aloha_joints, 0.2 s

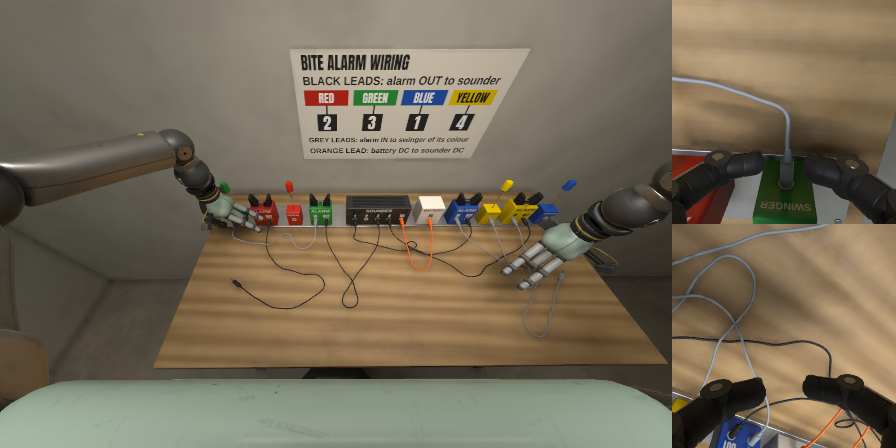R joints 106 88 -111 101 -78 6 -27, 430 -515 127, 10 14 -99, -64 76 5, 24, tips 0 -22 129, 23 102 130, 0 20 130, -23 103 129. L joints 94 48 -112 82 -68 6 32, 589 348 66, 4 -4 -100, 4 100 -4, 25, tips 0 22 129, 23 -103 129, 0 -20 131, -23 -102 129. Torso joints 792. Base. Head 0 52. Camera 131 -1 662, 62 0 -79, 0 -100 0
[1.641, 0.834, -1.954, 1.427, -1.186, 0.102, 0.566, 0.20, 0.000, 0.022, 0.129, 0.023, -0.103, 0.129, 0.000, -0.020, 0.131, -0.023, -0.102, 0.129, 1.853, 1.532, -1.932, 1.759, -1.361, 0.112, -0.464, 0.19, 0.000, -0.022, 0.129, 0.023, 0.102, 0.130, 0.000, 0.020, 0.130, -0.023, 0.103, 0.129, 0.792, 0.000, 0.000, 0.000, -0.002, 0.903]

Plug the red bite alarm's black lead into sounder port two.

[1.709, 0.959, -1.941, 1.596, -1.235, 0.086, 0.504, 0.20, 0.000, 0.022, 0.129, 0.023, -0.102, 0.129, 0.000, -0.020, 0.131, -0.023, -0.102, 0.129, 1.854, 1.533, -1.931, 1.762, -1.362, 0.111, -0.463, 0.19, 0.000, -0.022, 0.129, 0.023, 0.102, 0.130, 0.000, 0.020, 0.131, -0.023, 0.103, 0.129, 0.792, 0.000, 0.000, 0.000, -0.004, 0.904]
